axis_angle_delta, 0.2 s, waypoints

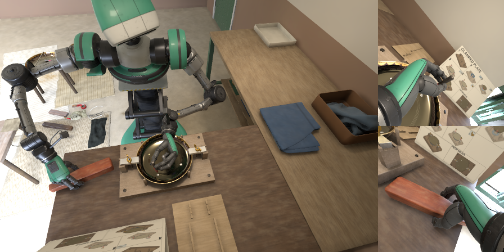R 572 -274 -15, -9 25 -96, 94 34 0, 56, tips 15 11 124, 23 82 125, 6 82 126, -10 40 66, -21 40 59. L 618 73 121, 69 -72 -11, -72 -69 5, 8, tips 15 -35 124, 24 -57 125, 6 -58 125, -10 -43 56, -22 -41 51. Base. Camera 955 143 796, -60 9 -80, 12 99 2

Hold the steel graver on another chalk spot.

right position: -0.1 0.0 0.1; rotation: 0.69 -0.72 0.04 0.2; gripper: 4.8; thumb: 0.0 0.5 0.0; index: 0.0 -0.5 0.0; middle: 0.0 -0.5 0.0; ring: 0.0 0.1 0.0; little: 0.0 0.0 -0.1
left position: 0.0 0.0 0.0; rotation: -0.76 -0.62 -0.20 0.2; gripper: 0.0; thumb: 0.2 -1.5 -0.5; index: -0.2 0.8 -0.3; middle: 0.0 0.8 -0.4; ring: 0.0 0.0 0.0; little: 0.0 0.0 0.0
base: 0.0 0.0 0.0
